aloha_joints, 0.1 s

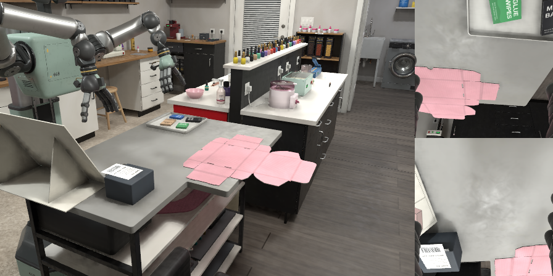R joints 131 36 -114 126 -72 17 87, 460 -157 200, 17 0 -99, -1 100 0, 126, tips 0 -76 145, 23 74 147, 0 74 147, -23 74 147. L joints 134 59 -118 123 -76 4 62, 524 299 227, 38 0 -92, 0 100 0, 126, tips 0 76 145, 23 -74 147, 0 -74 147, -23 -74 147. Torso joints 665. Base. Camera 1394 -1099 588, -42 84 -36, 89 45 1
[2.340, 1.035, -2.055, 2.152, -1.333, 0.075, 1.076, 1.00, 0.000, 0.076, 0.145, 0.023, -0.074, 0.147, 0.000, -0.074, 0.147, -0.023, -0.074, 0.147, 2.282, 0.637, -1.994, 2.205, -1.249, 0.294, 1.510, 1.00, 0.000, -0.076, 0.145, 0.023, 0.074, 0.147, 0.000, 0.074, 0.147, -0.023, 0.074, 0.147, 0.665, 0.000, 0.000, 0.000]

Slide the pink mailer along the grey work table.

[2.316, 1.016, -2.054, 2.138, -1.309, 0.052, 1.084, 1.00, 0.000, 0.076, 0.145, 0.023, -0.074, 0.147, 0.000, -0.074, 0.147, -0.023, -0.074, 0.147, 2.280, 0.637, -1.995, 2.204, -1.248, 0.293, 1.509, 1.00, 0.000, -0.075, 0.145, 0.023, 0.074, 0.146, 0.000, 0.074, 0.147, -0.023, 0.073, 0.146, 0.665, 0.000, 0.000, 0.000]
